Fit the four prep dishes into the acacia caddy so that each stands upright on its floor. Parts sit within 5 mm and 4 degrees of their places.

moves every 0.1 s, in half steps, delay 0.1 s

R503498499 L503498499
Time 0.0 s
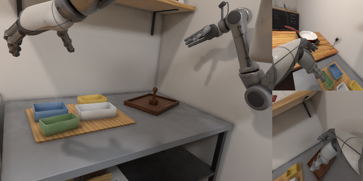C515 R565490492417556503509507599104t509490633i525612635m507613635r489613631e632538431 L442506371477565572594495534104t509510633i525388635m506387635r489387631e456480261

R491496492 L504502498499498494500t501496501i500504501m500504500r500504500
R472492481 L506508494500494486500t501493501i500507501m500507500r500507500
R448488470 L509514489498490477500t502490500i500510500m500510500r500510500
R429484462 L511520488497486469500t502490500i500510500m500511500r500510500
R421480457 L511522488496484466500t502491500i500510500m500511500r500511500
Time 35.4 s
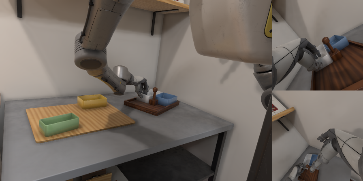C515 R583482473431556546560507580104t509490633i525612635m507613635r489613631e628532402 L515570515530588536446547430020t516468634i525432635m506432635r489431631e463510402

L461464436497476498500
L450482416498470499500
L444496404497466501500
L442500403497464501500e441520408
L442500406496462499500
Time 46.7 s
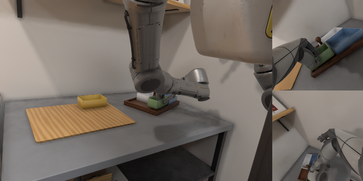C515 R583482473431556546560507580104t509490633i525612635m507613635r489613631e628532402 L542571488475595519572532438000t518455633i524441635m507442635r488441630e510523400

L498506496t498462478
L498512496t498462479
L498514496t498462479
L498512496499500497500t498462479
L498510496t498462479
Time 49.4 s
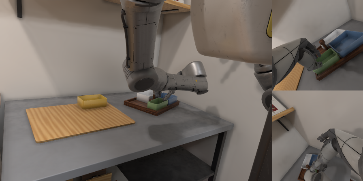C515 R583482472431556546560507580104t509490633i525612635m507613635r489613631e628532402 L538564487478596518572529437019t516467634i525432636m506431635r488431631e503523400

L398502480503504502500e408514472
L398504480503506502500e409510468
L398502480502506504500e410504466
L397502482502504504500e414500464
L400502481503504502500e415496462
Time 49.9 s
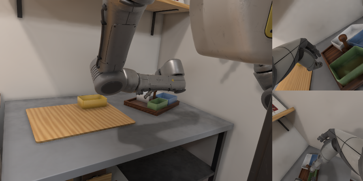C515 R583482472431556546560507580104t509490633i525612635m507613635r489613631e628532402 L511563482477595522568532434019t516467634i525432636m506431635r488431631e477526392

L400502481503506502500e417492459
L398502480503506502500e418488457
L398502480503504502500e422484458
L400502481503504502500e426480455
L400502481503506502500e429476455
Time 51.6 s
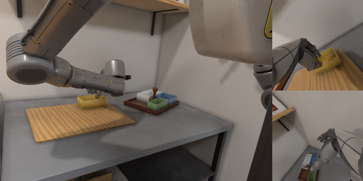C515 R583482472432556546560507580104t509490633i525612635m507613635r489613631e628532402 L455565473475592529560538430019t516467634i525432636m506431635r488431631e435516366

hold
hold
hold
L501512498
L501526498
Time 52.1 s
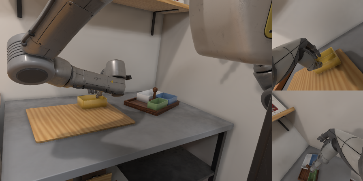C515 R583482472432556546560507580104t509490633i525612635m507613635r489613631e628532402 L455565473475592529560538430019t516467634i525432636m506431635r488431631e435516366

L501536498
L503536499t500498500i500503500m500501500r500502500
L504534498t501495500i500506499m500504500r500505500e511508505
L502528497
L501514498t501496500i500505500m500505500r500505500
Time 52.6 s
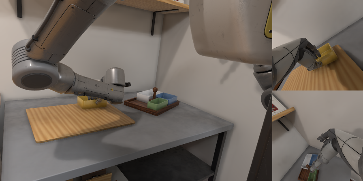C515 R583482472432556546560507580104t509490633i525612635m507613635r489613631e628532402 L455574473475592529560538430015t516465634i525434636m506433635r488433631e438519366

Lt501496500i500504500m500505500r500505500
Li500504500m500505500r500505500
Lt501497500i500505500m500505500r501500500
Lt500501500i500504500m500505500
Lt500499500i500502500m500501500r500502499
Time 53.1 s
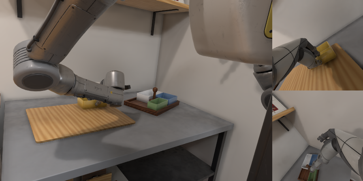C515 R583482472432556546560507580104t509490633i525612635m507613635r489613631e628532402 L455576473475592529560538430003t517460634i525441635m506440635r488438632e439520366

Lt502483494i498508496m500504497r500503499
Lt504466484i497516492m499508495r500505498
Lt506457475i496522488m499512493r500507497
Lt506459476i495522488
L501492498t505460477i494523488m500513494
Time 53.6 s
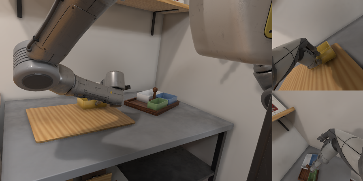C515 R583482472432556546560507580104t509490633i525612635m507613635r489613631e628532402 L455577473475592529560538430000t517457633i526443635m506441635r489439631e439520366

L501476498t505461478i495525487m500513494r500505498
L502456497t505461478m499512494
L504436498t505461477
L503428499t505461477m498512493e480476508
L503438499t505461477e483478511
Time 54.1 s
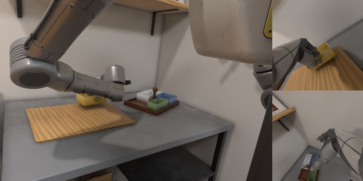C515 R583482472432556546560507580104t509490633i525612635m507613635r489613631e628532402 L455569473475592529560538430000t517456633i525442635m506442635r488440631e437518366

L501456498t505461477i494525486e490484508
L501476498t505461477
L503488499t505461477
L502494497t505461477
L502494497t505461477
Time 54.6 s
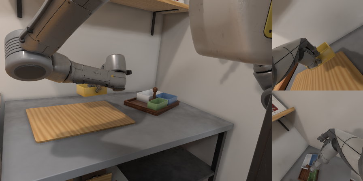C515 R583482472432556546560507580104t509490633i525612635m507613635r489613631e628532402 L455560473475592529560538430000t518456633i525442635m507442635r488440630e434514367

Lt505461477
Lt504461477
L504496498502502501500t504461478
L513496502502510501500t504461478
L523496506502518501500t504461478
L532496509502526501500t504461478i494526486
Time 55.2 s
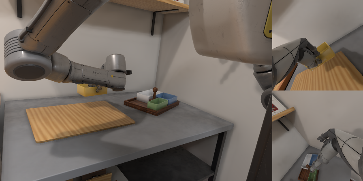C515 R583482472432556546560507580104t509490633i525612635m507613635r489613631e628532402 L456560474476592530558538428000t517456633i525442635m507442635r488441630e433514367

L540496512502534501500t504461478
L542496513502536501500t504461478
L543496514502536501500t504461478e487480508
L543496514502538501500t504461478r501504499
L542494516503538499500t504461478
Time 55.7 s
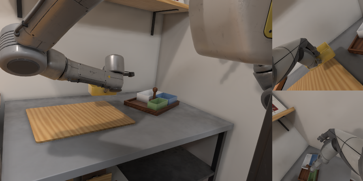C515 R583482472432556546560507580104t509490633i525612635m507613635r489613631e628532402 L465560477484592535538539416000t517456633i525442635m507442635r488441630e430510367

L543496514503536499500t504461478
L543496514502536501500t504461478r500505498
L542494516502538501500t504461478
L542494516503538499500t504461478
L542496516501536498500t504461478e499480523
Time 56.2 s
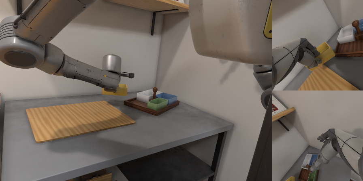C515 R583482472432556546560507580104t509490633i525612635m507613635r489613631e628532402 L478560483497592540504540408000t517456633i525442635m507442635r489441631e429506370

L542494516501536498500t504462478e502478530
L542496516502538501500t504462478
L542496516502538501500t504462478
L544494517501536498500t504462478
L544494517501536498500t504462478
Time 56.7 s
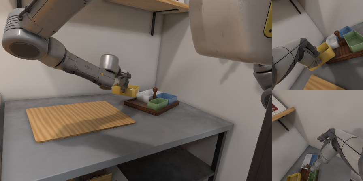C515 R583482472432556546560507580104t509490633i525612635m507613635r489613631e628532402 L489560488510592539473540413000t517456633i525442635m507442635r489441631e429501376

L544496517503536499500t504462478
L542500516503536499500t503462478i494526485
L535516512500530500500t503462478
L528534509500522500500t503462478
L523538506t503462478
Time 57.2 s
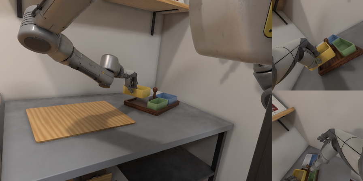C515 R583482472432556546560507580104t509490633i525612635m507613635r489613631e628532402 L500562492522591534447540426000t517456633i525442635m507442635r489441631e433498386

L516532501t503462478
L510516499t503462478
L504504498t503462478
L501498498t503462478
Lt503462478
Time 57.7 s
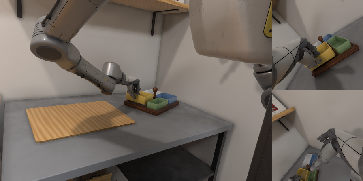C515 R583482472432556546560507580104t509490633i525612635m507613635r489613631e628532402 L504570493524591533443540428000t517456633i525442635m507442635r489441631e439503388

Lt503462478
Lt503462478
L504496498t503462478
L513498499500500500500t503462478
L519500501497500501500t503462478
L516500501t503462478i494526485
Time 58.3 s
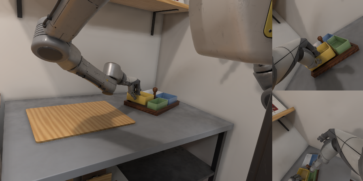C515 R583482472432556546560507580104t509490633i525612635m507613635r489613631e628532402 L505571494524592532443540428000t517456633i525442635m507442635r489441631e439503388

L509500501t503462478
L504502498500500500500t503462479
L502506497t503462478
L501510498t503462479
L501512498500498500500t503462479
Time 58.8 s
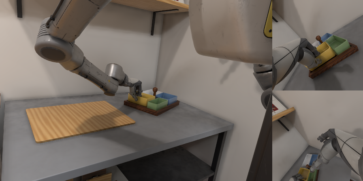C515 R583482472432556546560507580104t509490633i525612635m507613635r489613631e628532402 L507573494523592531443539427000t517456633i525442635m507442635r489441631e441504390

L501510498t503462479
L499508497499500502500t503462478
L499504497t503462479
Lt503462479
Lt503462479r500504499
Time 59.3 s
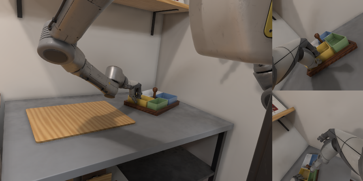C515 R583482472432556546560507580104t509490633i525612635m507613635r489613631e628532402 L506576494522593530443537427000t517456633i525442635m507442635r489441631e443505390

L499498497t503462479
L501500498t501470486i496520490m499509495r500503499
L501498498499500502500t500490496i499507497m500503498r500501499
Lt500501500i501500500m501500500r500500499
L501494498i501500500m500499500r500499500
L501490498i500499500r500499500
L501488498t500500499m499499500r500499500
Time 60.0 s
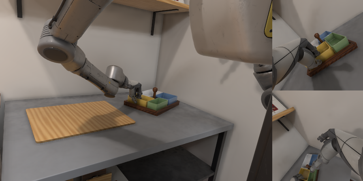C515 R583482472432556546560507580104t509490633i525612635m507613635r489613631e628532402 L506576494522593529443536427002t517459634i526441636m507441635r489440631e442504391

L502488497t500501499i499497499m500497499r500497500
L502492497t499505500i499494500m500494500r500494500
hold
hold
hold
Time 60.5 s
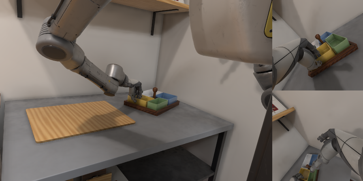C515 R583482472432556546560507580104t509490633i525612635m507613635r489613631e628532402 L506574494522593530443537427012t516463633i525435635m507435635r489434631e442503391

L501470498t500501501
L503442495
L508422484
L517416471t500502500i500498500m500498500r500498500
L529412457t499505500i500495500m500494500r500495500
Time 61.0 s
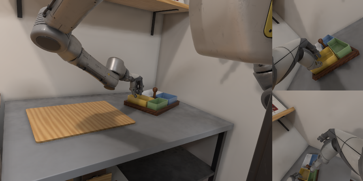C515 R583482472432556546560507580104t509490633i525612635m507613635r489613631e628532402 L507564493522593530443537426015t516465634i525434636m506434635r489433631e437495392

L534416448t499508500i500491500m500491500r500492500
L531434453t498510500i500490500m500490500r500490500
L522454467t498511500i500489500m500489500r500489500e489454509
L514476483t498511499i500489500m500489500r500489500e496470509
L506488494t498511499i500489500m500489500r500489500e502486508
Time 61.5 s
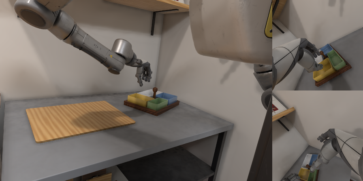C515 R583482472432556546560507580104t509490633i525612635m507613635r489613631e628532402 L514545482521593530443537426038t514476635i525422636m507422635r489422631e429479392

Lt498511500i500489500m500489500r500489500e502498504
Lt498511500i500489500m500489500r500489500
L502498497t498511500i500489500m500489500r500489500
L502498497t498511500i500489500m500489500r500489500
Lt498511500i500489500m500489500r500489500
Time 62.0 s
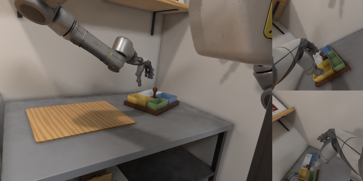C515 R583482472432556546560507580104t509490633i525612635m507613635r489613631e628532402 L514544482522593530443537427073t511493634i525404636m507404635r489404631e428477393

Lt498511500i500490500m500489500r500490500
Lt499509499i500491499m500490500r500491500
Lr500494500
hold
hold
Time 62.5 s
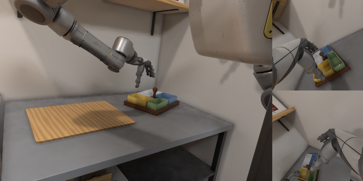C515 R583482472432556546560507580104t509490633i525612635m507613635r489613631e628532402 L515544482522593530443537427104t509509633i525389635m507388635r489388631e428477393

Lr500499500
hold
hold
hold
hold
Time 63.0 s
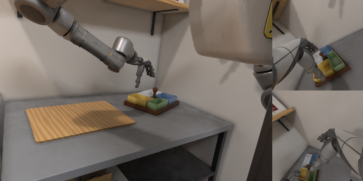C515 R583482472432556546560507580104t509490633i525612635m507613635r489613631e628532402 L515544482522593530443537427104t509510633i525388635m507387635r489387631e428477393

hold
hold
hold
hold
hold
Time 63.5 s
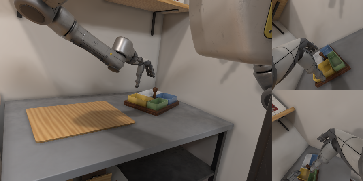C515 R583482472432556546560507580104t509490633i525612635m507613635r489613631e628532402 L515544482522593530443537427104t509510633i525388635m507387635r489387631e428477393

done
